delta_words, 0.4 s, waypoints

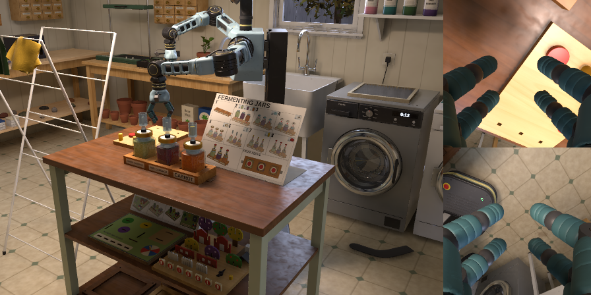R -285 448 2494, 0 100 0, -33 0 95, 22, tips 19 -19 131, 19 19 131, -19 19 131, -19 -19 131. L -260 530 1831, 1 100 1, -100 1 3, 34, tips 19 25 131, 19 -25 131, -19 -25 131, -19 25 131. Base. Camera 678, 0 34 94, 100 -1 0

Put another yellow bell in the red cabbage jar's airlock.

R right 0 tipaway 0 open 1t500499500i500500500m500500500r500500500 L left 129 down 60 away 60 tipnear 1 tipleft 1 close 1t500500500i500500500m500501500r500500500 B500500500
